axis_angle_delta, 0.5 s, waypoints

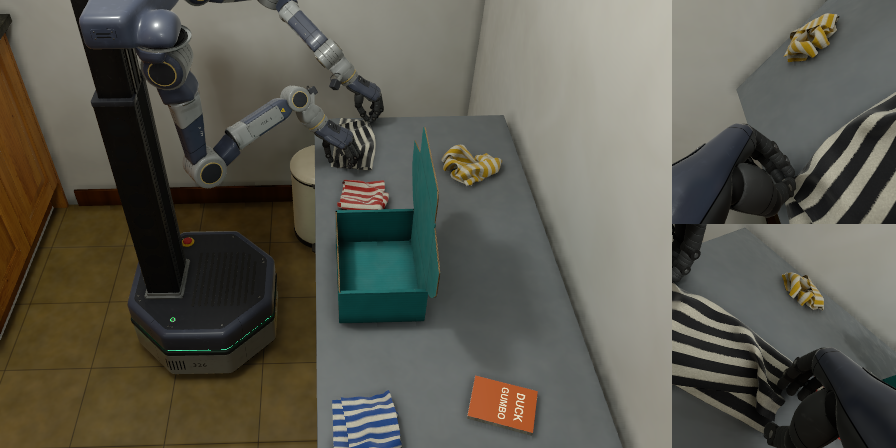R 486 -69 828, 3 -1 -100, 99 -15 3, 41, tips 15 19 124, 21 75 126, 4 75 125, -13 76 122, -28 78 110. L 575 132 829, 4 -1 -100, -99 13 -4, 0, tips 16 -43 122, 20 -57 125, 4 -57 124, -12 -53 121, -28 -55 109. Base. Camera 448 -1612 2044, 1 72 -69, 100 -2 0

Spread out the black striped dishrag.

right position: 0.1 0.0 1.6; gripper: 4.3; thumb: 0.0 -0.1 0.0; index: 0.0 0.1 0.0; middle: 0.0 0.1 0.0; ring: 0.0 0.1 0.0; little: 0.0 0.1 0.0
left position: 0.0 0.0 0.0; thumb: 0.0 -0.8 -0.3; index: 0.0 0.6 -0.2; middle: 0.0 0.0 -0.1; ring: 0.0 0.0 0.0; little: 0.0 0.0 0.0
base: 0.0 0.0 0.0
